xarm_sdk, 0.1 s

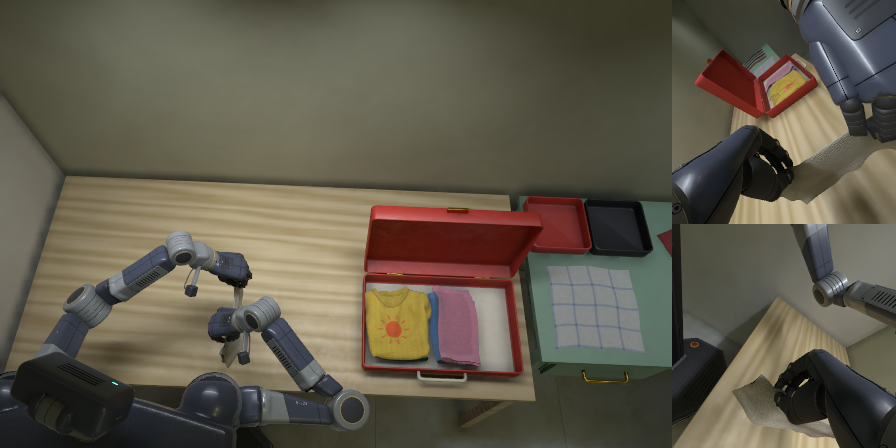R 297 -181 998, -1 -1 -100, 14 99 -1, 0, tips 17 43 122, 23 58 125, 4 55 124, -13 52 122, -28 54 109. L 457 -191 994, 0 0 -100, -2 100 0, 0, tips 16 -42 122, 21 -57 125, 4 -55 124, -13 -52 122, -28 -54 110. Base. Camera -109 -437 2450, 46 -2 -89, 0 -100 3
right.set_servo_cartesian([297.4, -180.6, 998.5, -179.6, -0.2, 172.2])
right.set_gripper_position(0)
right.move_thumb(17.1, 43.2, 122.1)
right.move_index(22.6, 57.8, 125.4)
right.move_middle(3.7, 55.5, 124.0)
right.move_ring(-12.7, 52.5, 121.7)
right.move_little(-27.5, 54.3, 109.5)
left.set_servo_cartesian([457.2, -191.0, 993.9, 179.8, -0.1, -178.7])
left.set_gripper_position(0)
left.move_thumb(16.2, -41.7, 122.5)
left.move_index(21.4, -57.5, 125.3)
left.move_middle(4.0, -55.2, 124.4)
left.move_ring(-12.7, -51.5, 121.9)
left.move_little(-27.9, -53.6, 109.6)
base.move(0.0, 0.0, 0.0)

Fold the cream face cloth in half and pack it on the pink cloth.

right.set_servo_cartesian([297.7, -182.8, 998.0, -179.7, -0.3, 172.2])
right.move_thumb(19.1, 67.9, 109.1)
right.move_index(20.3, 41.2, 118.7)
right.move_middle(4.6, 49.6, 121.0)
right.move_ring(-12.7, 53.1, 121.6)
left.set_servo_cartesian([457.3, -193.2, 993.5, 179.7, -0.1, -178.8])
left.move_thumb(19.1, -66.9, 110.1)
left.move_index(19.9, -39.8, 118.0)
left.move_middle(4.9, -48.9, 121.2)
left.move_ring(-12.6, -52.2, 121.8)
base.move(0.0, -15.0, 0.0)
